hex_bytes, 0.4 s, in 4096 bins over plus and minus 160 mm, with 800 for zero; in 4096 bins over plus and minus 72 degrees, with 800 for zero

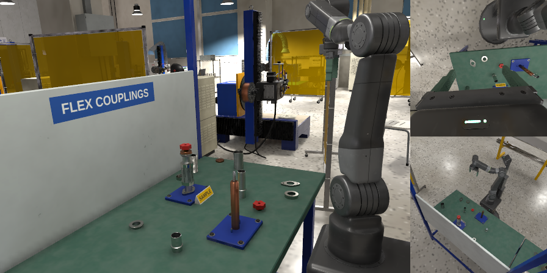R 453 99 1141, 0 100 0, -50 0 -87, 110. Base. Camera 580, -1 26 97, 100 5 0

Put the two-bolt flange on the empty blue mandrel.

7BC7CE9107F98468E44A77FC7FB801
